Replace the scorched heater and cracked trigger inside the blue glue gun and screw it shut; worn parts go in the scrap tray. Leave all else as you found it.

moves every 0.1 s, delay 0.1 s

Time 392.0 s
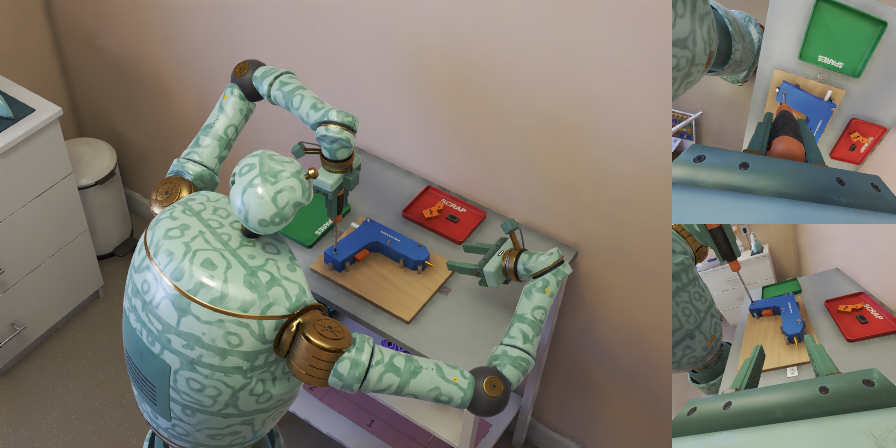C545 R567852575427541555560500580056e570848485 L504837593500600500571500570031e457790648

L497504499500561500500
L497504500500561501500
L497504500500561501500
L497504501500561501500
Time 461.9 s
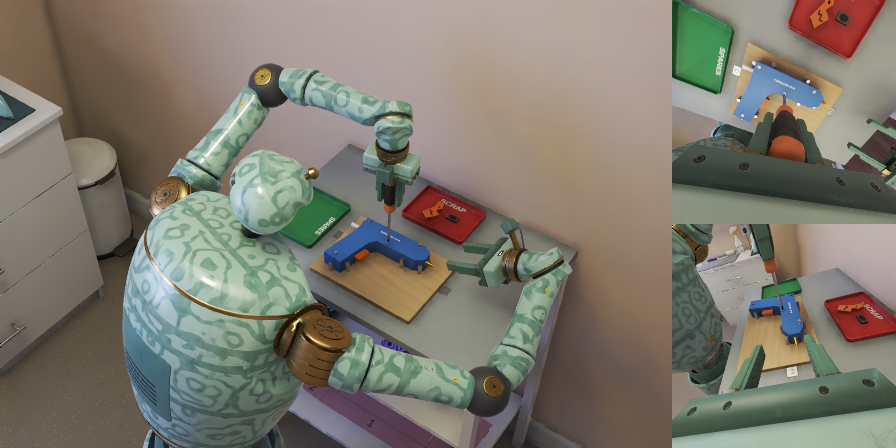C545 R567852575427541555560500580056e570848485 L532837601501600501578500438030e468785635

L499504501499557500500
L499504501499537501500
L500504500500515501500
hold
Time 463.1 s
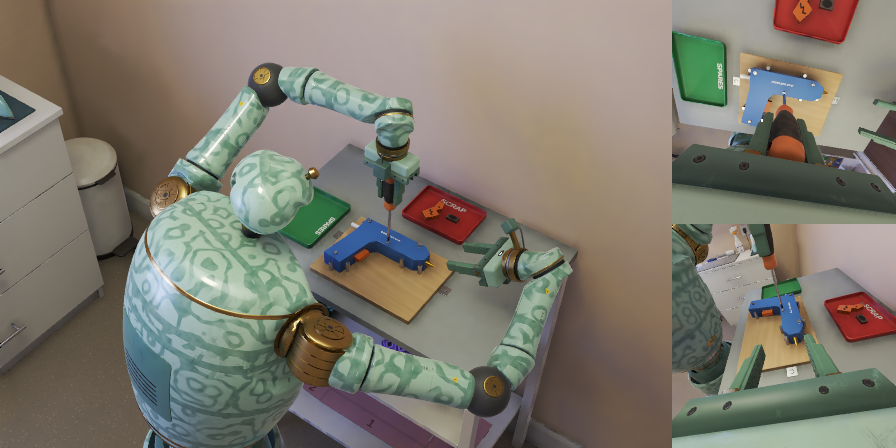C545 R567852575427541555560500580056e570848485 L533836601500600500590500456030e468784635

L501499499500440500500
L502499499500440500500
L502499500500440500500
L501499501500440500500
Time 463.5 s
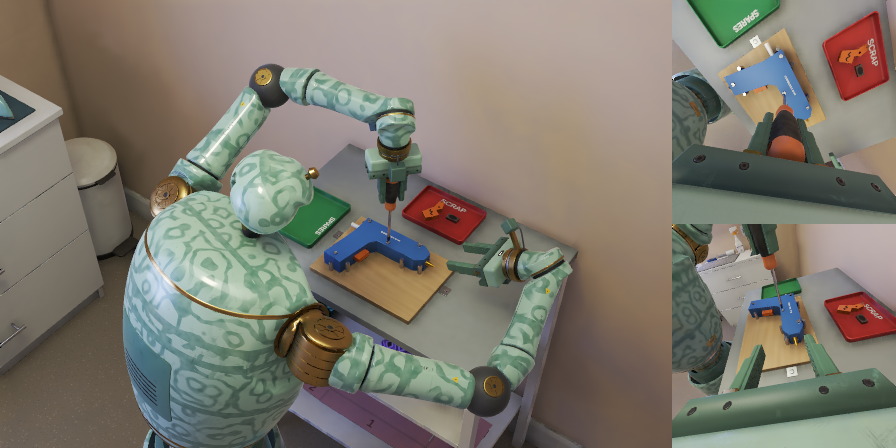C545 R567852575427541555560500580056e570848485 L533835601500600500592500540030e469785635

L501499501500440500500
L501499501500440501500
L500500501500441501500
L499500502501441500500
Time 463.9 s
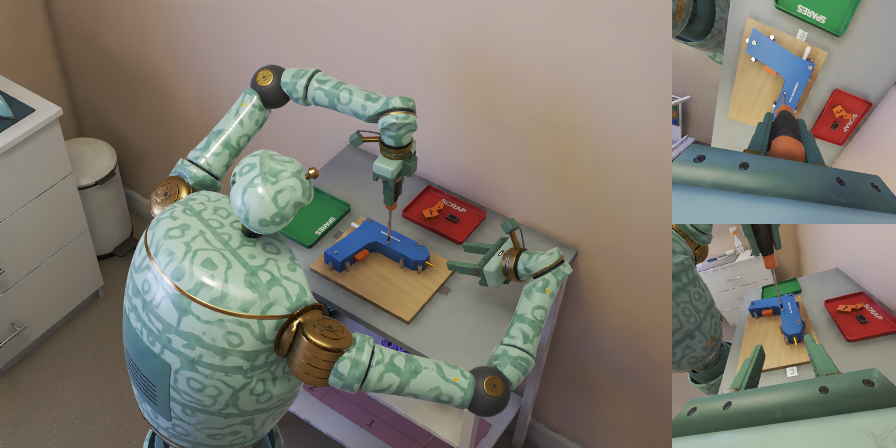C545 R567852575427541555560500580056e570848485 L534835601500600500529500596030e469785635

L499499502501440500500e498498500
L499499502500440500500
L498499501500440500500
L498499501500440500500
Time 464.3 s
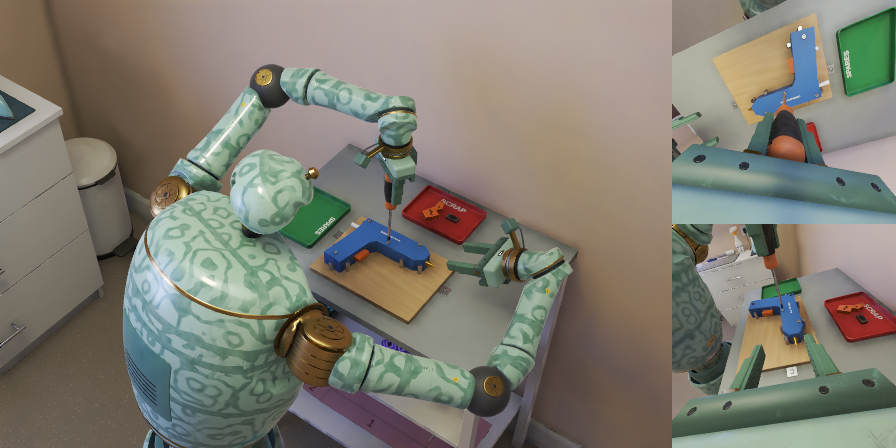C545 R567852575427541555560500580056e570847485 L534835602500600500446500584030e469785635

L498499501500440501500
L497499501500440501500
L497500500500440500500
L497501500500440500500
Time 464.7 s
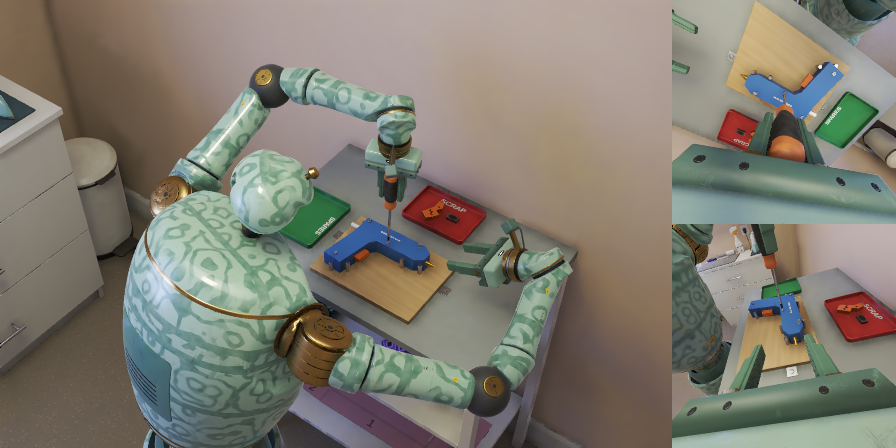C545 R567853575427541555560500580056e570847485 L533835603500600500401500513030e468786636

L497503500500444501500
L498505499500464501500
L499507499500490500500
L500505500500522500500
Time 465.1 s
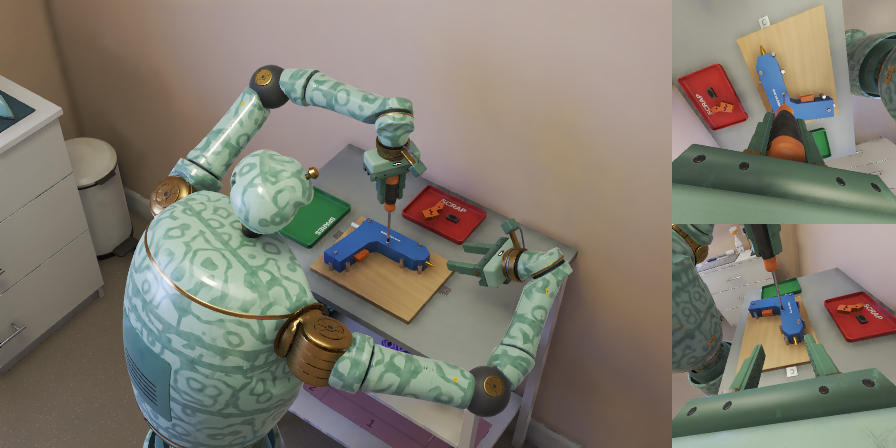C545 R567852575427541555560500580056e570847485 L532837603500600500407500462030e468787637

L501504500500546500500
L502504500500558500500
L502504499500561500500
L502504499500561500500
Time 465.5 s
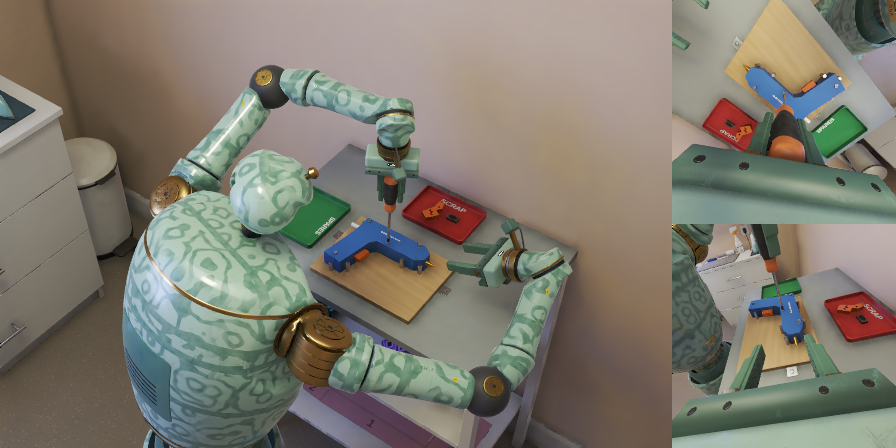C545 R567853575427541555560500580056e570848485 L533837603500600500406500534030e469786636

L501504499500561500500
L501504499499561500500
L501504498499561500500
L501504498500561500500
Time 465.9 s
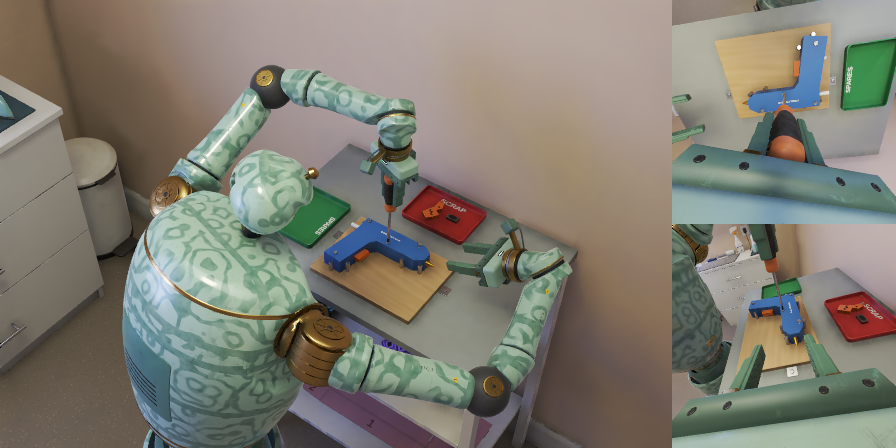C545 R567852575427541555560500580056e570848485 L534837602500600500465500594030e469786635

L500504497500561500500
L499504498499561500500
L499504498499562500500
L498504498499562500500
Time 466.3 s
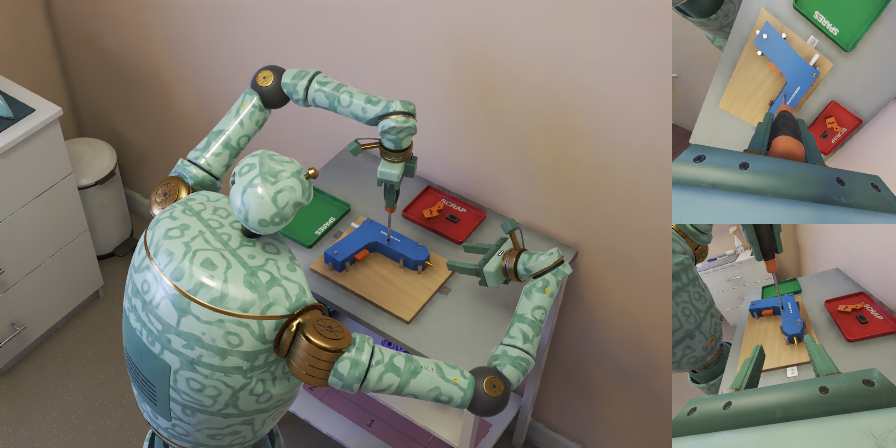C545 R567852575427541555560500580056e570848485 L534837601500600500549500587030e469785635

L498504498499561500500
L498504499499561500500
L498504499499561500500
L498504499499561500500
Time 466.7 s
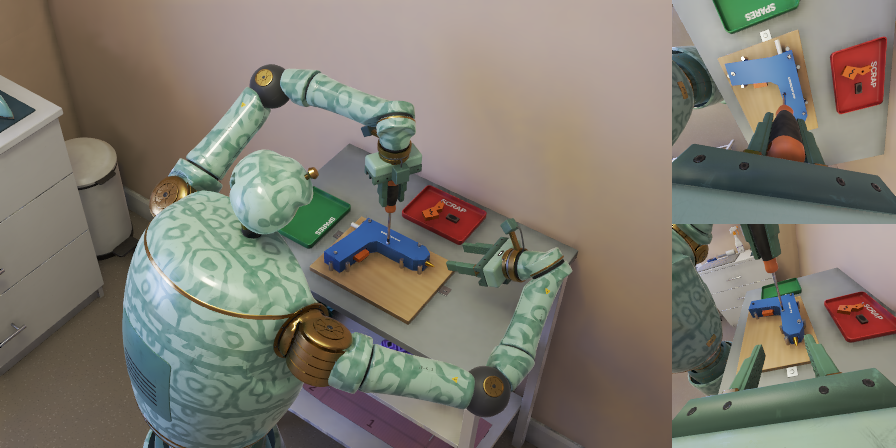C545 R567852575427541555560500580056e570848485 L533837601500600500598500520030e469785635

L498504499500561500500
L497504500499561500500
L498504501499562500500
L498504501499562500500
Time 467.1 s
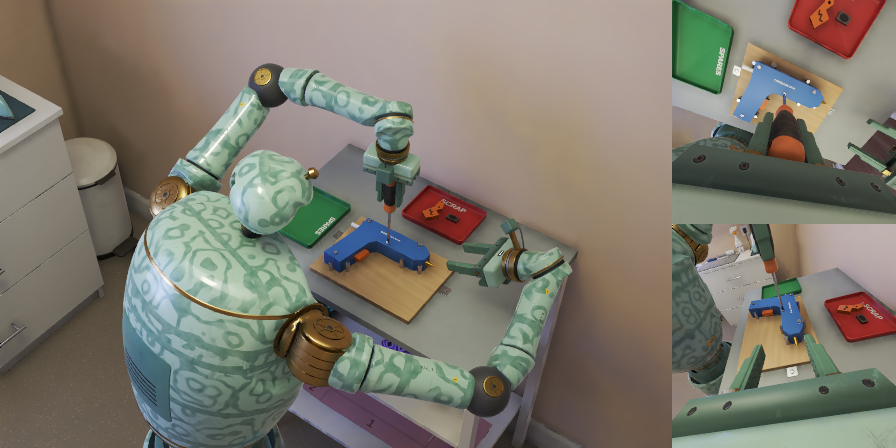C545 R567852575427541555560500580056e570848485 L532837601500600500578500438030e468785635

L498504501500557500500
L499504501500537500500
L500504500499515501500
L500504500
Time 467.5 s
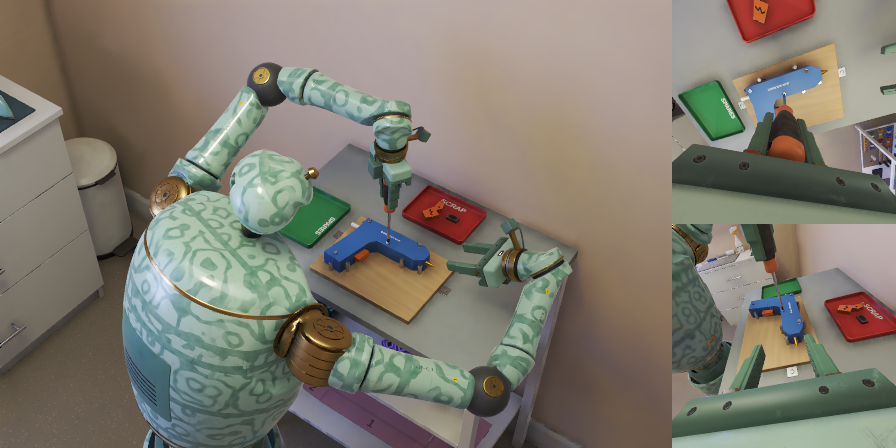C545 R567852575427541555560500580056e570848485 L532837601500600500535500406030e468785636

hold
L499503500
L499498499
L499494499500497500500
L500493498500477500500
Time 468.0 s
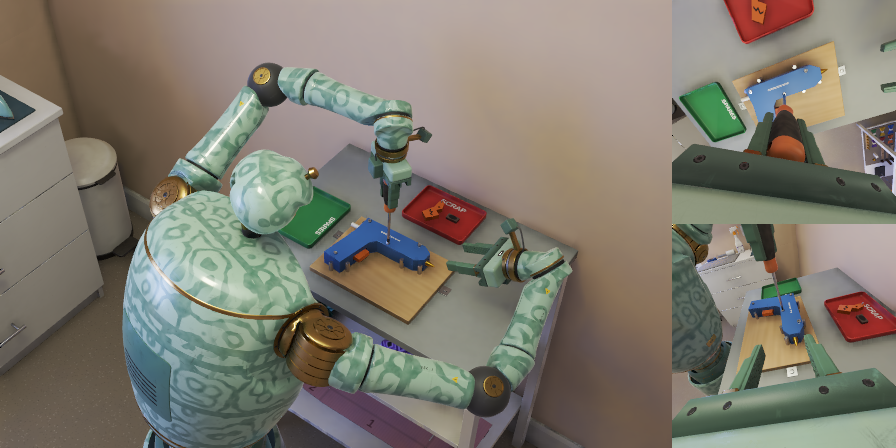C545 R567853576427541555560500580056e570848485 L532837601500600500536500407030e468784635

L500496498500454500500
L501499499500443500500
L501500499500441500500
L501499499500440500500
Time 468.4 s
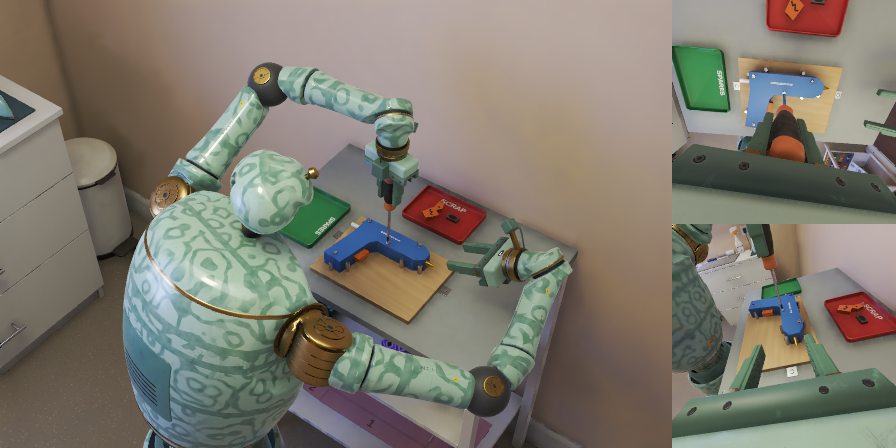C545 R567852575427541555560500580056e570847485 L532836601500600500585500447030e468784635

L501499499500440500500
L502499500500440500500
L502500500500440500500
L501499501500440500500
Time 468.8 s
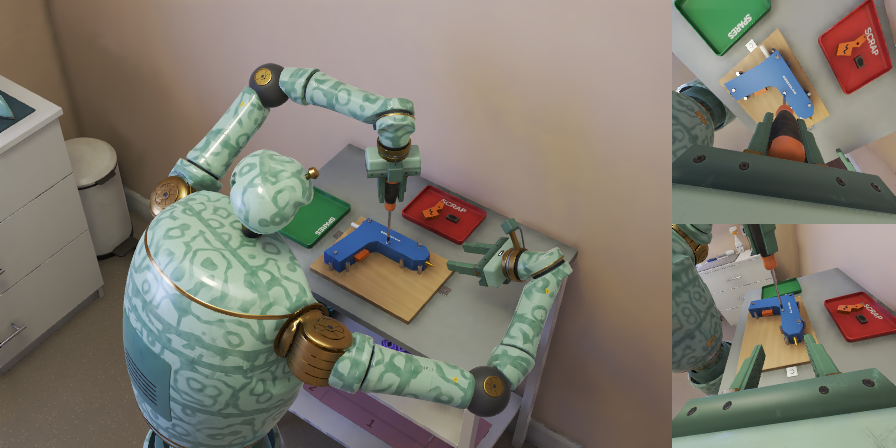C545 R567852575427541555560500580056e570847485 L533836601500600500595500530030e469785634

L501499501500440500500
L501499501500440500500
L500500501500441500500e500497498
L500499502500441501500
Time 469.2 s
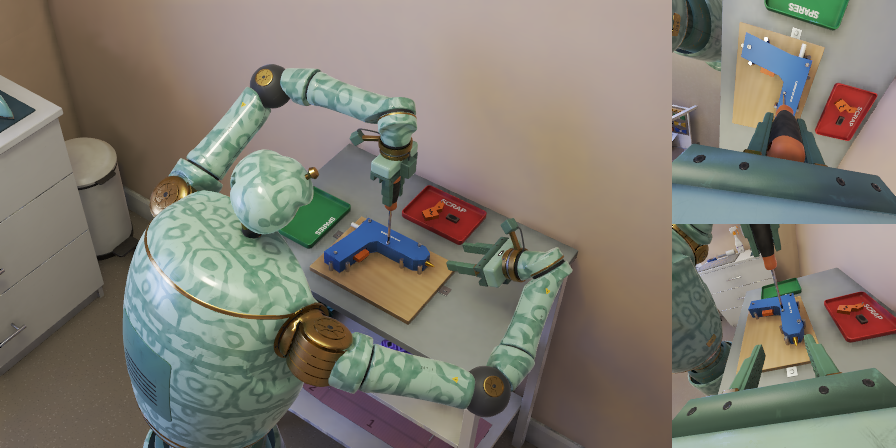C545 R567852575427541555560500580056e570847485 L534836601500600500539500592030e469785634

L499499502500440501500
L498499502501440500500
L498499502501440500500
L498499501500440500500
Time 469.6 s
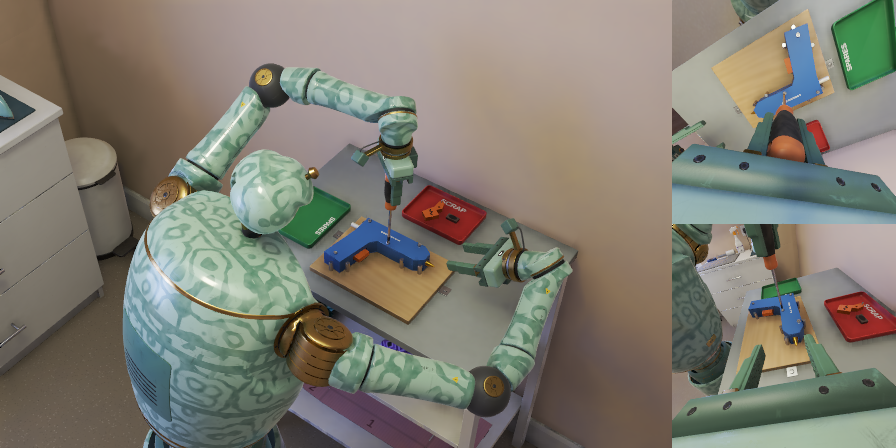C545 R567853575427541555560500580056e570847485 L534836602500600500455500590030e468784635

L498500501500440501500
L497500501500440501500
L497499500500440500500
L497500499500440500500
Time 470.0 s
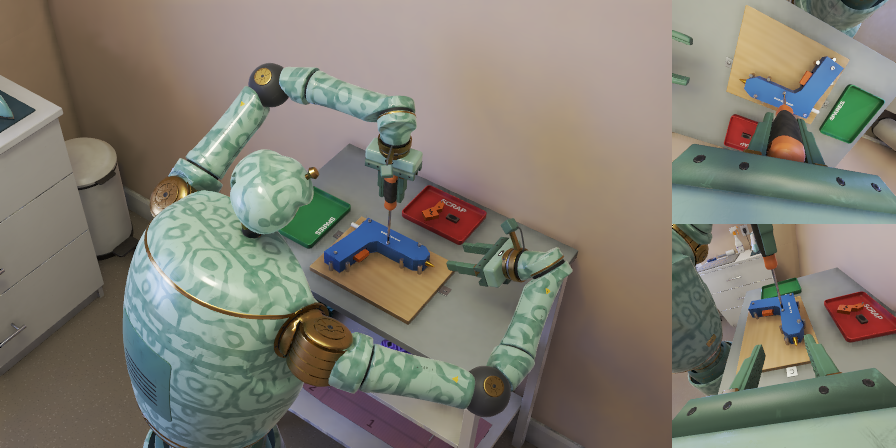C545 R567853575427541555560500580056e570847485 L533836603500600500403500524030e468785635

L497502499500444501500
L498505500500464501500
L499507500500490500500
L500505500500521500500
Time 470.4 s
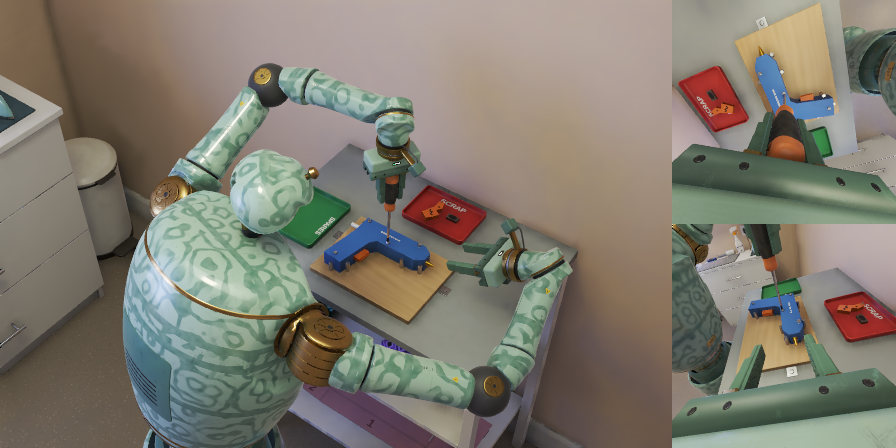C545 R567853575427541555560500580056e570847485 L532837603500600500408500461030e468786636

L501504500500545500500
L502504500500558500500
L502504499500560500500
L501504499500560500500
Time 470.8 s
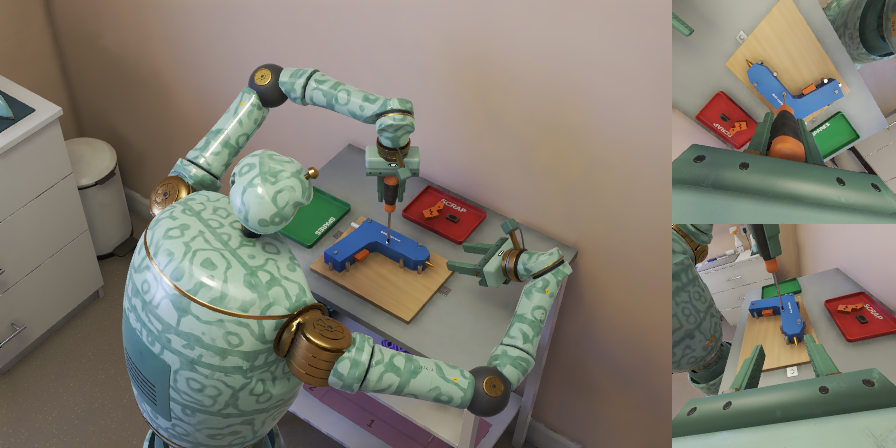C545 R567853575427541555560500580056e570847485 L533837603500600500403500523030e468785636

L501504499500558500500
L501504499499546500500
L501504499499532500500
L500504499500520500500
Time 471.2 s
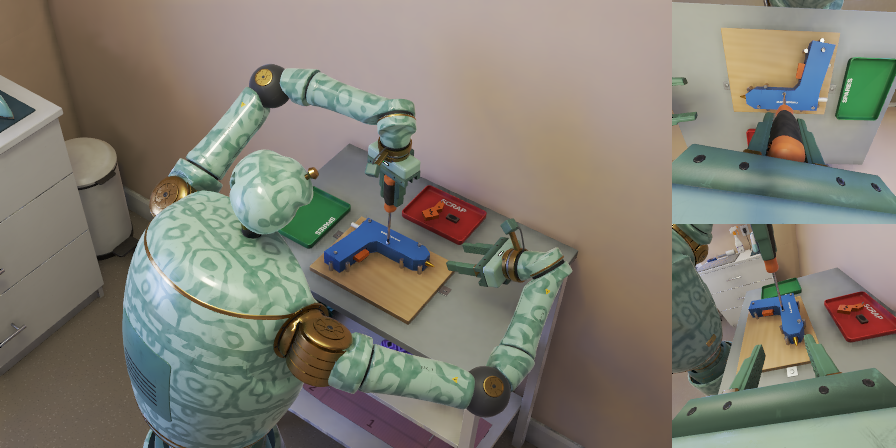C545 R567852575427541555560500580056e570847485 L534837603500600500441500580030e469785635

L500504499500512500500
hold
hold
L500504500500498500500
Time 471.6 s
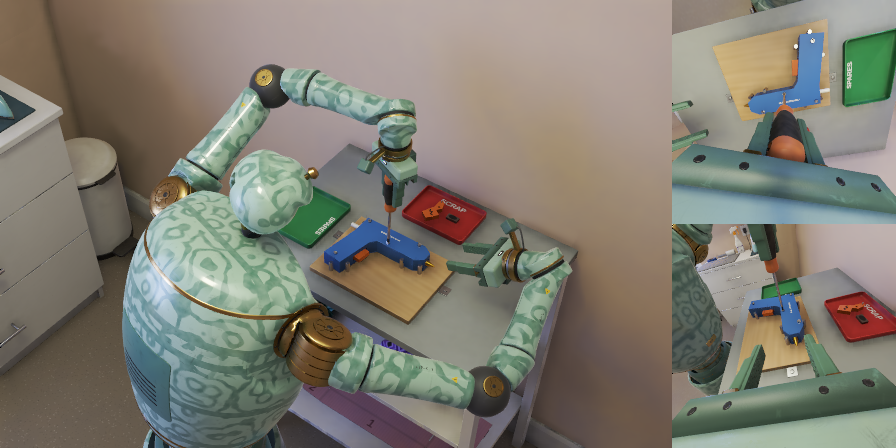C545 R567852575427541555560500580056e570847485 L534837602500600500452500587030e469785635

L500504500500495500500
L500504500500495500500
hold
hold
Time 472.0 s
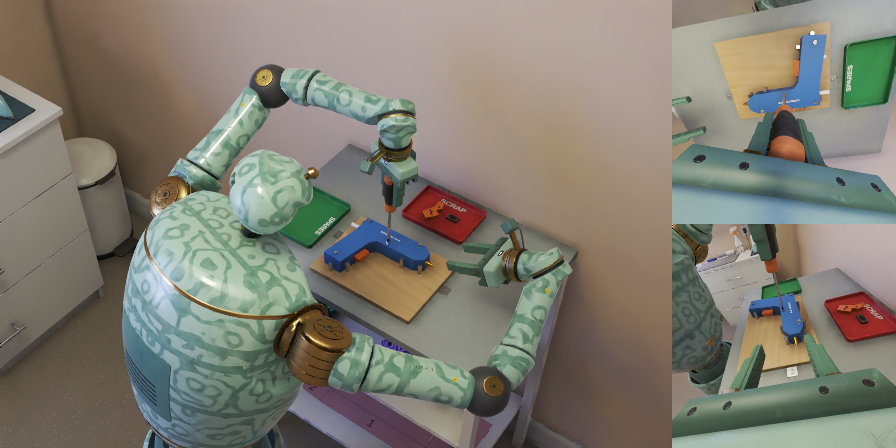C545 R567852575427541555560500580056e570847485 L534837602500600500447500584030e469785635

L500496500
L500489500500498500500
L500483500500487500500
L502482499500474500500
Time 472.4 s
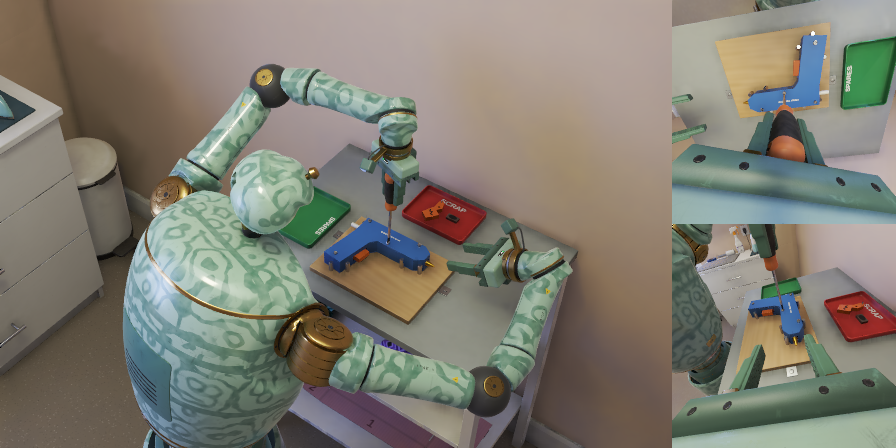C545 R567853576427541555560500580056e570848485 L534835603500600500444500583030e468784634

L513485498500467500500
L526488496500466500500
L534494494500466500500
L535499494500466500500
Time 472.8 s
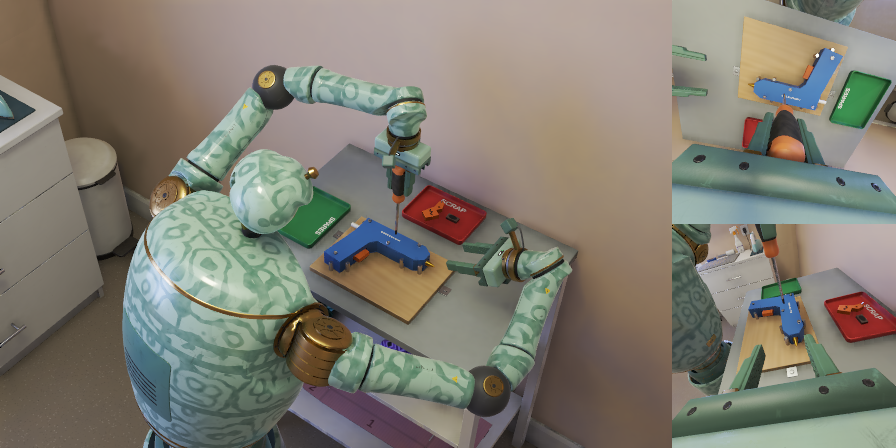C545 R567852575427541555560500580056e570847485 L541829602500600500412500548030e475783625

L525504497500466500500
L513505498501468500500
L504504500501480499500
hold
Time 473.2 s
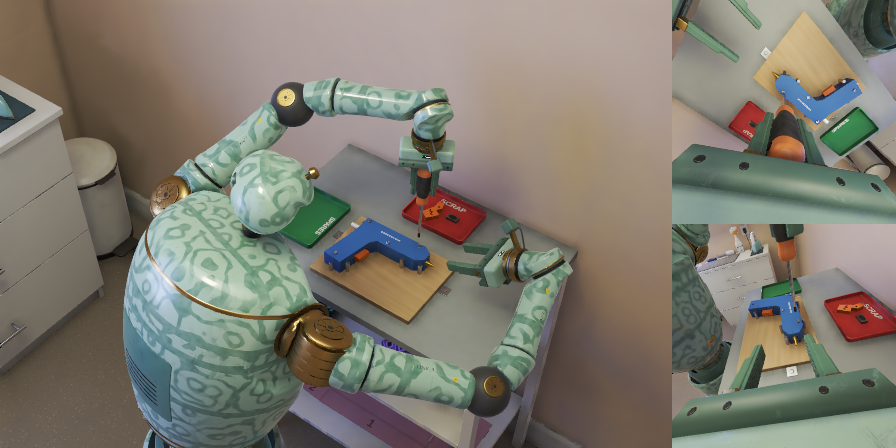C545 R567853575427541555560500580056e570847485 L550830600500600500400500504030e481786619

L499499500500499500500
hold
hold
L498502499500478500500
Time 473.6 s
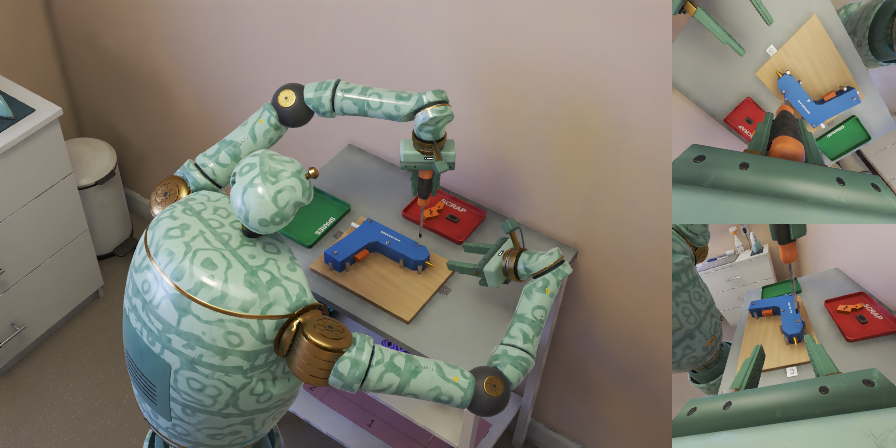C545 R567852575427541555560500580056e570847485 L550831600500600500400500501030e481786619

L498505499500456500500
L498506500500447500500
L498505500500447500500
L498505499500446500500
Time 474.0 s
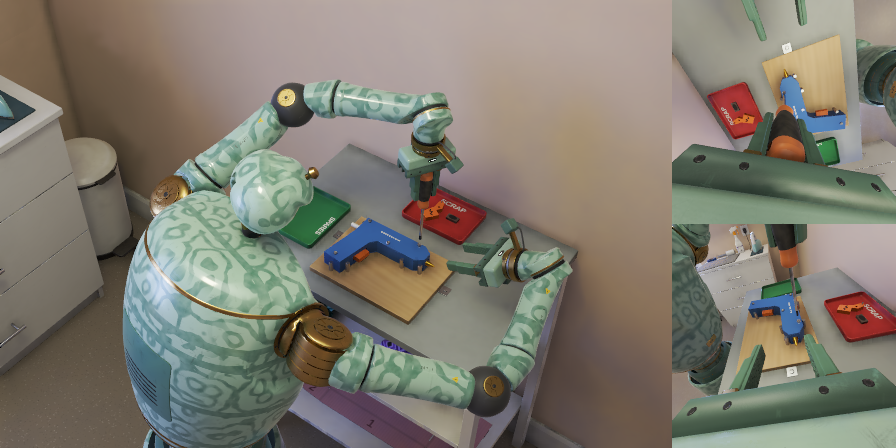C545 R567853575427541555560500580056e570847485 L550833600500600500416500445030e480787621

L498506498500449501500
L498509498500468501500
L499510499500492500500
L500507501499522499500
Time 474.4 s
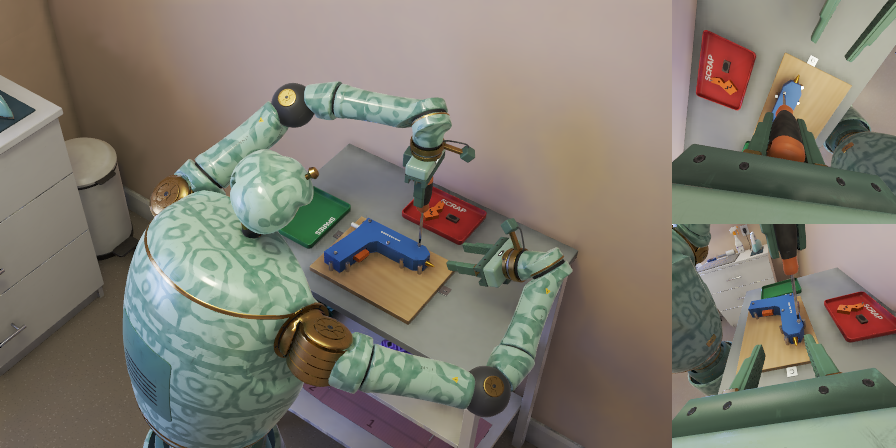C545 R567853575427541555560500580056e570847485 L549836600500600500459500409030e481788622

L500503501499547499500
L501503501500559500500
L502503501500562500500
L502503500500562500500
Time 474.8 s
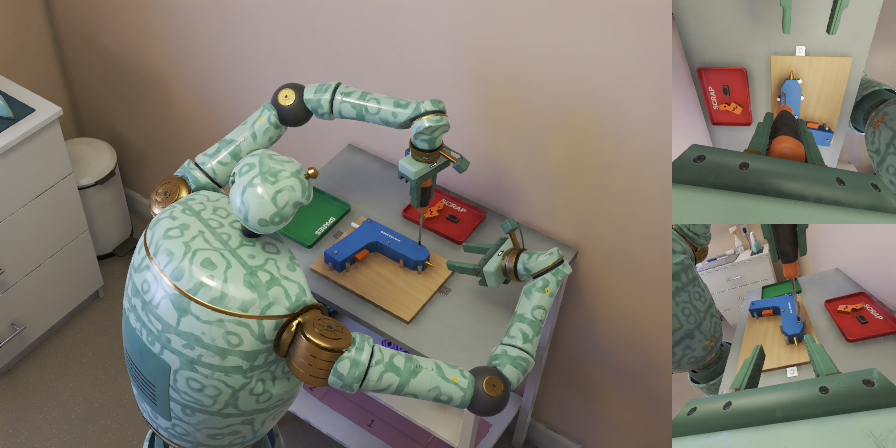C545 R567853575427541555560500580056e570847485 L550836600500600500413500451030e481788622

L502503500500563499500
L502503499500563499500
L502503499499562500500
L501503499499562500500
